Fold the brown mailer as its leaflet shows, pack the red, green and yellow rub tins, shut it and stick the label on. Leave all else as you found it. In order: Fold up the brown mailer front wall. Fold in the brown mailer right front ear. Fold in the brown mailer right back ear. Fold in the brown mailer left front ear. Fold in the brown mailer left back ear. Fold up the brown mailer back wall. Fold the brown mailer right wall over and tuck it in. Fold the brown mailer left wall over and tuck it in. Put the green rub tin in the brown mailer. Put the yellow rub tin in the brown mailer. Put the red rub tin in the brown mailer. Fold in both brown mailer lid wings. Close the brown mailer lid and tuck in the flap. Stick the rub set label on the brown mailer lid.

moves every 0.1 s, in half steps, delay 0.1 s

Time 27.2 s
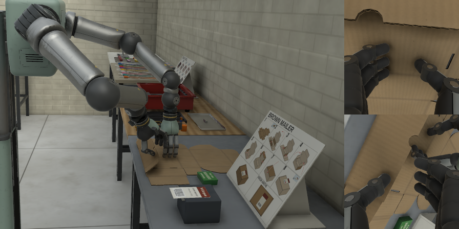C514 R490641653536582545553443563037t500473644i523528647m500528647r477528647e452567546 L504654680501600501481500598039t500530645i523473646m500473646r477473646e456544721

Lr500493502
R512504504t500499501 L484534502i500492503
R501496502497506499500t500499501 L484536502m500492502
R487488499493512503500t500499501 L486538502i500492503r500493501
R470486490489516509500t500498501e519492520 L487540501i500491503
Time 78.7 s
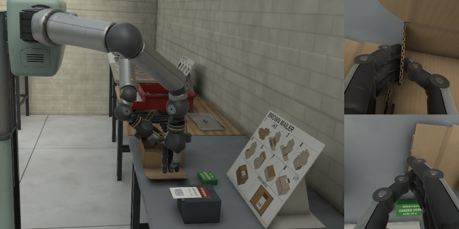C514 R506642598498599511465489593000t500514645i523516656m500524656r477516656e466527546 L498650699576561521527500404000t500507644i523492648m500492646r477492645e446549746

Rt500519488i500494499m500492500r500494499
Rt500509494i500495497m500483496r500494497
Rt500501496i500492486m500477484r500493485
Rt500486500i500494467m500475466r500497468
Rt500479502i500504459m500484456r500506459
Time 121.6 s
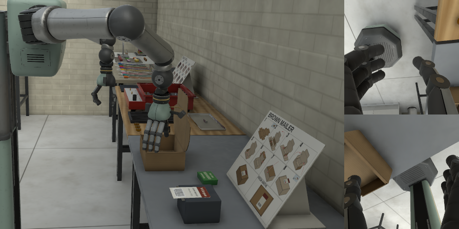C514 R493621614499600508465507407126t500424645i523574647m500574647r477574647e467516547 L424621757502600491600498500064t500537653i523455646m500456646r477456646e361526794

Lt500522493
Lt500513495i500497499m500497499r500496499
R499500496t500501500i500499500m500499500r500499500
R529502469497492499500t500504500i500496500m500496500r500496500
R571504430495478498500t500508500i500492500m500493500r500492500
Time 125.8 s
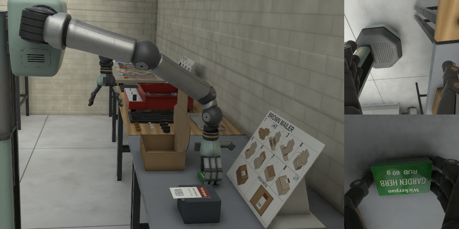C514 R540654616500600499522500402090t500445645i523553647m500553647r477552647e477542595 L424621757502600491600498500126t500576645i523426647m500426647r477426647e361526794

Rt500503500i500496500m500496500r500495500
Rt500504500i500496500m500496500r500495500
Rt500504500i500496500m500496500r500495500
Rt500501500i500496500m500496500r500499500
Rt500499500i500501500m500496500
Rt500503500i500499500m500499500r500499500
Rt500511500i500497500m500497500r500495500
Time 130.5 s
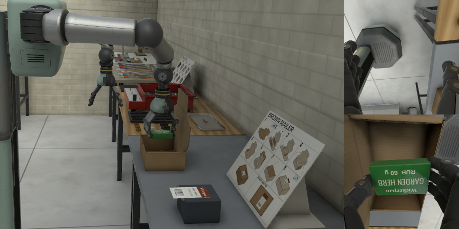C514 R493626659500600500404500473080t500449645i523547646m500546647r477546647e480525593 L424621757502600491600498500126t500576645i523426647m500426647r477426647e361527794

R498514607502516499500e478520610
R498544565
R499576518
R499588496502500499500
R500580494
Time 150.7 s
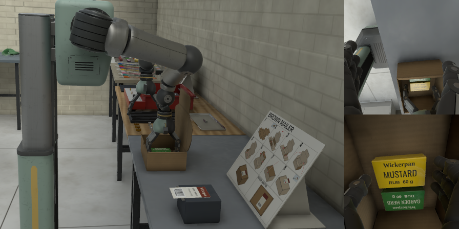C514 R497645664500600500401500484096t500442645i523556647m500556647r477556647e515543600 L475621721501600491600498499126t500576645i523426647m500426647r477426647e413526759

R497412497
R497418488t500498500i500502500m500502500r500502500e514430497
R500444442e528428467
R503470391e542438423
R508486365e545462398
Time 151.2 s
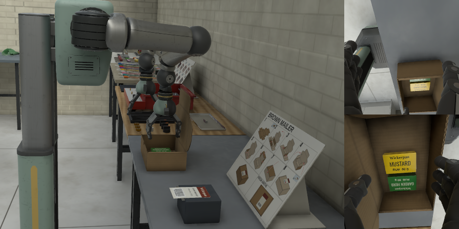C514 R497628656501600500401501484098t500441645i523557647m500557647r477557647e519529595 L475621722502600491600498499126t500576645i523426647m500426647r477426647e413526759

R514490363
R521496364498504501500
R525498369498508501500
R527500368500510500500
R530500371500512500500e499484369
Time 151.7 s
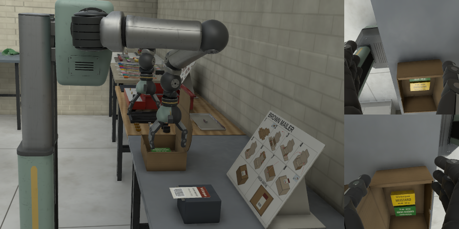C514 R502626619500600500401500488099t500441645i523557647m500557647r477557647e528523563 L475621721502600491600498499126t500576645i523426647m500426647r477426647e413526759

R533500373498512501500e487482367
R536498371498510501500e473496358
R538498370500512500500e456506347
R539500372499514498500e444502361
R543500371499516498500e434496374
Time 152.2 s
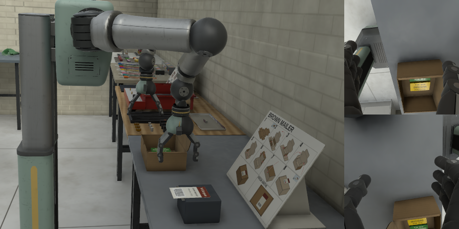C514 R512626581500600500400500500099t500441645i523557647m500557647r477557647e518521516 L475621721502600491600498499126t500576645i523426647m500426647r477426647e412527759

R548498373500516500500e423494384
R553498375500516500500e420494398 Le504500500
R554500377498516501500e426500418
R558498377497516499500e430498433 Le507494501
R557502380499516498500e439502449
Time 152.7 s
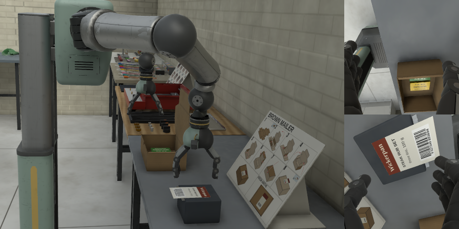C514 R525626550500600500401500514099t500441645i523557647m500557647r477557647e500520493 L475621721502600491600498499126t500576645i523426647m500426647r477426647e412526759

R561498383500518500500
R562498387500518500500
R567504387497518499500
R570506390497518499500
R575506392499518498500
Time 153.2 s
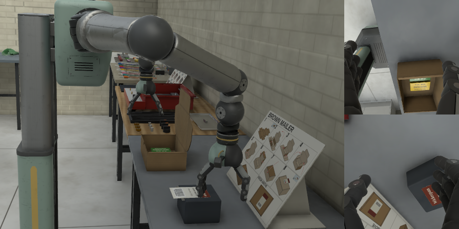C514 R542627518500600500405499530099t500441645i523557647m500557647r477557647e488521483 L475621721502600491600498499126t500576645i523426647m500426647r477426647e412526759

R575508392499518498500
R573510391499516498500
R570514390497514499500
R562516402497512499500
R554520414497510499500
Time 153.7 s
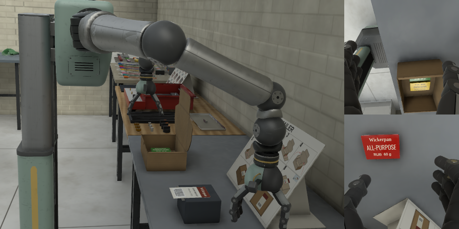C514 R562630488500600500410499544099t500441645i523557647m500557647r477557647e495523487 L475621721502600491600498499126t500576645i523426647m500426647r477426647e412526759

R543518431499506498500
R523508465499504498500
hold
hold
hold
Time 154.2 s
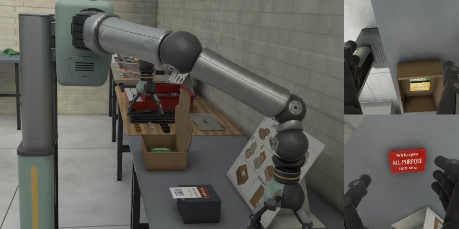C514 R569634477500600500412500548099t500441645i523557647m500557647r477557647e504529496 L475621721501600491600498499126t500576645i523426647m500426647r477426647e412526759

R497498499
R498500501
R493526509
R484558519
R485578517
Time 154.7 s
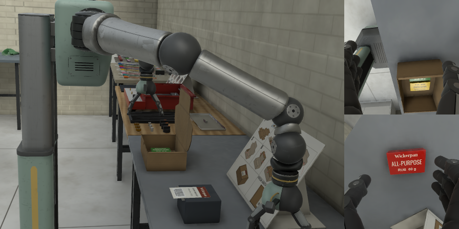C514 R568638478500600500412500548099t500441645i523557647m500557647r477557647e504530496 L475621721501600491600498499126t500576645i523426647m500426647r477426647e412526759

R492578507
R496558501
R498530501
R498510501
hold
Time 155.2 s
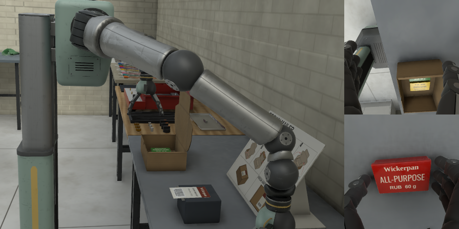C514 R567653480500600500412500548099t500441645i523557647m500557647r477557647e506540501 L475621721501600491600498499126t500576645i523426647m500426647r477426647e412526759

hold
Rt500502500i500499500r500499500
R498498501t500506500i500496500m500496500r500496500
hold
Rt500504500i500495500m500496500r500495500
Ri500495500m500495500r500495500
Rt500501500i500495500r500495500
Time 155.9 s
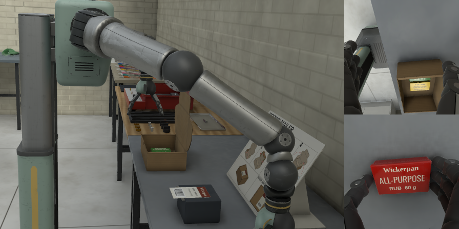C514 R567654480500600500412500548090t500446645i523553647m500554647r477553647e506540501 L475621721501600491600498499126t500576645i523426647m500426647r477426647e412526759

Rt500502500i500495500m500495500r500495500
Rt500503500i500495500m500495500r500495500
Rt500504500i500495500m500495500r500495500
Rt500501500i500495500m500495500r500495500
Rt500499500i500501500m500495500r500501500
Rt500506500i500498500m500498500r500498500
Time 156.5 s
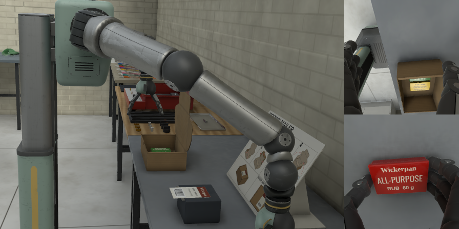C514 R567654480500600500412500548083t500446645i523546647m500546647r477546647e506540501 L475621721501600491600498499126t500576645i523426647m500426647r477426647e412526759

Rt500513500i500496500m500497500r500496500
Rt500520500i500492500m500494500r500491500
Rt500517500i500491500m500493500
Rt500518499i500489499m500490499r500489499
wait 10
R497498503
hold
hold
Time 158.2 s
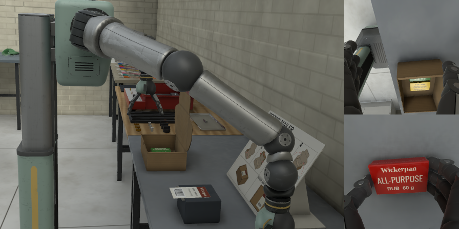C514 R567654480500600500412500548080t500448645i523546646m500546646r477546646e506540501 L475621721501600491600498499126t500576645i523426647m500426647r477426647e412526759

hold
R497490499
R494476502
R483434516
R467398537500496500500
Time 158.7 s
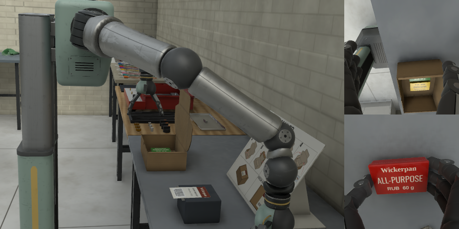C514 R566650481500600500412500548080t500448645i523546646m500546646r477546646e505538499 L475621721501600491600498499126t500576645i523426647m500426647r477426647e412526759

R449394561500490500500
R437412586500488500500
R433438600501484502500
R427462609501482502500
R424480610501482502500
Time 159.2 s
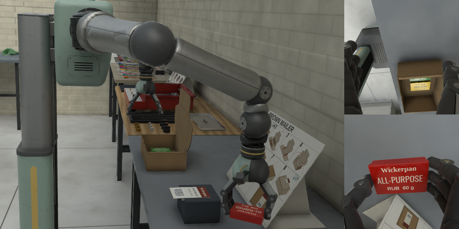C514 R552627502501600500408501538080t500448645i523546646m500546646r477546646e489524483 L474621721502600491600498499126t500576645i523426647m500426647r477426647e412526759

R422488611501482502500
R418492613501482502500
R419492619503482501500
R424494621503480501500e537498522
R433498622501480502500e556496538
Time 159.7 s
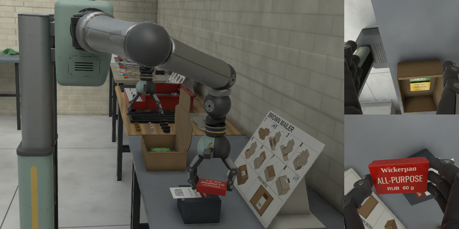C514 R531624533501600500402501522080t500448645i523546646m500546646r477546646e486524482 L475621721501600491600498499126t500576645i523426647m500426647r477426647e412526759

R438500624501482502500e571502553
R437502622501484502500e579506567
R439502626500484500500e589506587
R443500626500484500500e591510608
R446502629503484501500e587500625
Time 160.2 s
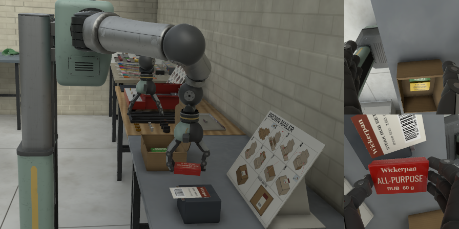C514 R515625568501600499400501505080t500448645i523546646m500546646r477546646e506525498 L475621721501600491600498499126t500576645i523426647m500426647r477426647e413526759

R453502629503486501500e576500640
R460502630501486502500e567486656
R463502633501486502500e551486663
R469500633502488499500e530498654
R472504630502492499500
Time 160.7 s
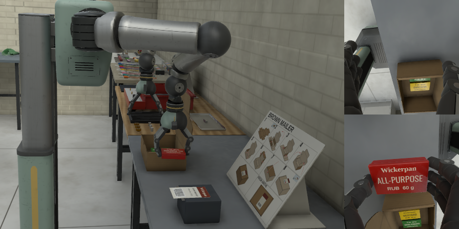C514 R505626604500600499400500492080t500448645i523546646m500546646r477546646e527523539 L475621721501600491600498499126t500576645i523426647m500426647r477426647e412526759

R474504633502492499500
R478502632500492500500
R480504631500492500500e477524626
R483508630502492499500
R490538582
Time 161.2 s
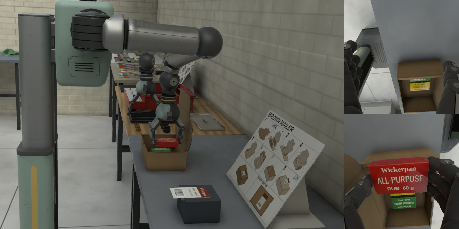C514 R499628642500600499401500484080t500448645i523546646m500546646r477546646e526528576 L475621721501600491600498499126t500576645i523426647m500426647r477426647e412527759

R495572526
R500588496
R503586490
R500566496
R497542499
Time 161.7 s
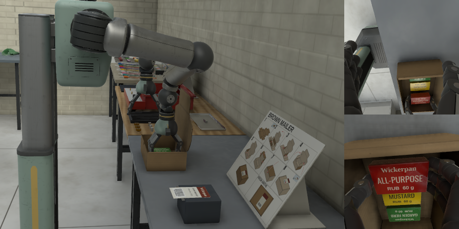C514 R499649648500600499401500483080t500448645i523546646m500546646r477546646e521543588 L475621721501600491600498499126t500576645i523426647m500426647r477426647e413527759

R497526499
R499514498t500515500i500493500m500493500r500493500
R499506496t500506500i500497500m500497500r500497500
Rt500499500i500501500m500501500r500501500
hold
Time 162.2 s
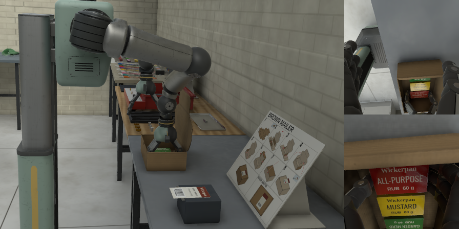C514 R499653649501600500401501483081t500448645i523546646m500546646r477546646e520545588 L475621721502600491600498499126t500576645i523426647m500426647r477426647e412527759

R499500496t500499500i500501500m500501500r500501500
Ri500501500m500501500r500501500
Rt500498500i500503500m500503500r500503500
Rt500494500i500507500m500507500r500507500
Rt500493500i500508500m500508500r500508500
Rt500496500
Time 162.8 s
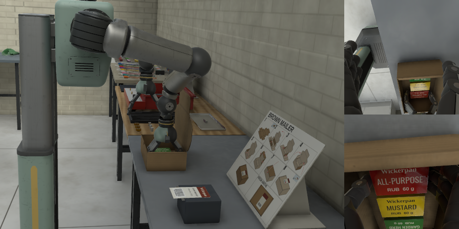C514 R499653649500600500401500483088t500445645i523550646m500550646r477550646e520545588 L475621721501600491600498499126t500576645i523426647m500426647r477426647e412527759

Rt500499500
Rt500501500
Rt500501500
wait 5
R500500496
hold
hold
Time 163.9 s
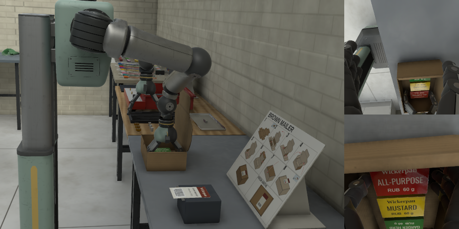C514 R499653648500600500401500483096t500442645i523555646m500556646r477556646e520545588 L475621721502600491600498499126t500576645i523426647m500426647r477426647e412527759

hold
R497480499 L507488495500498500500t500497500i500503500m500503500r500503500
R497458499 L513478490498494501500t500493500i500507500m500507500r500506500
R499432496 L517472489498492501500t500490500i500510500m500510500r500509500
R499416496e512448493 L520472490498492501500t500489500i500510500m500510500r500510500
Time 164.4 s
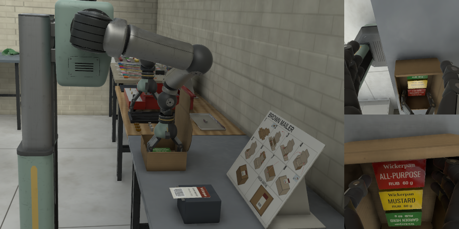C514 R499647648500600500401500483096t500442645i523555646m500556646r477556646e521543587 L477618720501600490600499502121t500571645i523431647m500432647r477431647e414526760

R499410498e511436496 L517474489498494501500t500490500i500510500m500510500r500511500
R500416494t500502500i500498500m500497500r500498500e509424496 L515476490498494501500t500492500i500510500m500511500r500511500
R501424465503500501500t500506500i500494500m500494500r500494500e518426465 L518474491497494499500t500494500i500511500m500511500r500511500e511494500
R504434434507498501500t500509500i500491500m500491500r500491500e527442422 L518472491497492499500t500494500i500511500m500511500r500511500
R506436420510500503500t500511500i500489500m500489500r500489500 L516472487498492501500t500494500i500511500m500511500r500511500
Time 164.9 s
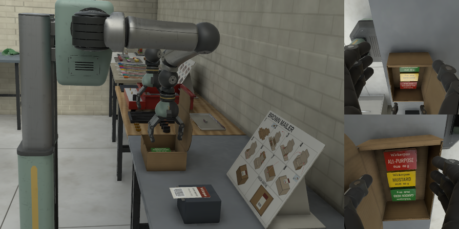C514 R499625643500600502401501483090t500445645i523552646m500552646r477552646e525525583 L482611718502599488600499508093t500559646i523447647m500448647r477447647e418524760

R510438418510500503500t500509500i500488500m500489500r500488500 L518474486500494500500t500493500i500511500m500512500r500511500
R514440421508500503500t500507500i500488500m500488500r500488500 L517474489498494501500t500492499i500511500m500512500r500511500
R515440425508500503500t500506500i500488500m500488500r500488500 L518474491498494501500t500491499i500512500m500512500r500511500
R518440426507500501500t500507500i500488500m500488500r500488500 L517476493498492501500t500490500i500512500m500512500r500512500
R517444429507500501500t500508500i500488500m500488500r500488500 L514476492t500490500i500512500m500512500r500512500
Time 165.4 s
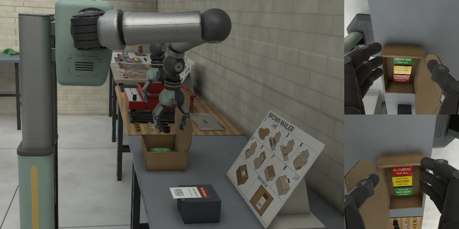C514 R503608622498599511401500483062t500456645i523535646m500535646r477535646e528514552 L487604715502599487599500515066t500549645i523463647m500465647r477463647e423522760

R510464455t500509500i500488500m500488500r500488500 L508484493500496500500t500490500i500512500m500512500r500512500
R502488484t500511500i500495500m500495500r500495500 L502494495500498500500t500490500i500506500m500506500r500506500
R500498500500500500500t500512500i500495500m500495500r500495500 Lt500489500i500506500m500504500r500506500
Rt500512500i500498500 Lt500488500m500502500
Rt500502500m500498500r500498500 Lt500488500
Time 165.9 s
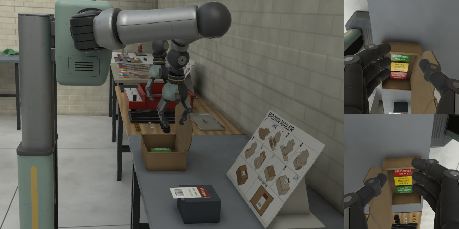C514 R505602615498599514401500483037t500469645i523523646m500523646r477524646e525510537 L489602715502599486598500517041t500535645i523476647m500477647r477476647e425520760

Rt500505498i500496499m500495499r500495499 Lt500496499i500503499m500503499r500503499
R498500494t500502500i500499500m500500501r500499500 Lt500488496i500507498m500507498r500507498
R498500494t500502500m500500501 L500496494t500497500i500500499m500500499r500500499
Rt500507499i500498500m500498500r500498500 Lt500497500i500501500m500501500r500500499
Rt500502501i500501501m500501500r500501501 L499498498t500491498i500503499m500503499r500503499
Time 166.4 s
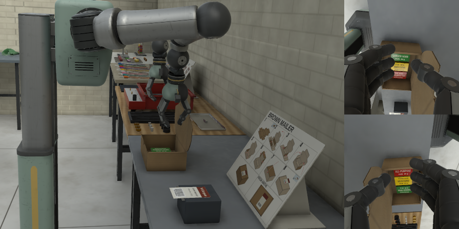C514 R505602614498599514401500483029t500475645i523521646m500521647r477520646e525510537 L489602714502599486599500517026t500524644i523480646m500480646r477480646e426520760

Rt500502500i500499500m500499499r500499500 Lt500500501i500498501m500498501r500498501
Ri500502500m500502500r500502500 Lt500501501
R499498496i500501500m500501500
R500498496 L500498496
R502500495 L502498495 B498501500
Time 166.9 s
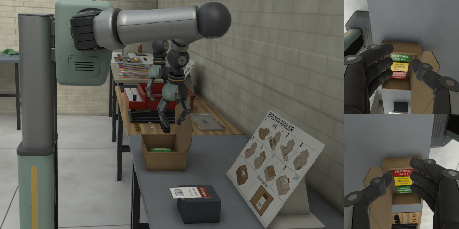C514 R505602614498599514401500483027t500477645i523521646m500521646r477521646e525510537 L489602714502599486598500517026t500523645i523479647m500479646r477479647e426520760

R504500494 L504498494 B497503500
R506498493 L506498493 B497503500
R506498493 L506498493 B496504500
R511500491 L510498492 B495504500
R513498488 L511498489 B494505500
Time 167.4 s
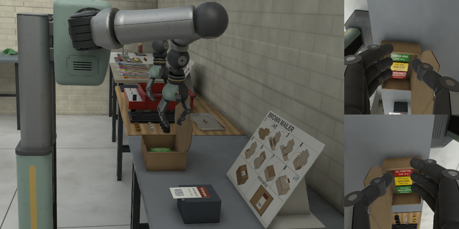C514 R505602614498599514401500483027t500477645i523522647m500522647r477522646e523510536 L490602714502599486598500517027t500523645i523479647m500479647r477479647e427520761

R513498488 L513498488 B494505501
R514500488e496494489 L514498488 B493506500
R516500487 L516498487 B492507500
R518498486 L518498486 B491508500
R517498484 L520498485 B491508501
